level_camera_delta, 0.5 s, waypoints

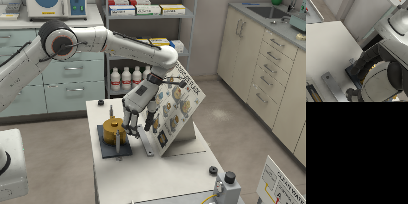R -5 740 996, 3 100 0, -75 2 -66, 37, tips 22 37 177, 34 95 178, 8 96 178, -14 57 94, -30 55 85. Base. Camera 824, 3 52 85, 100 -6 0

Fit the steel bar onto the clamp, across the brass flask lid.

R529546490503549500499t500499500i500501500m500500500r500500500l500501499 B500500500
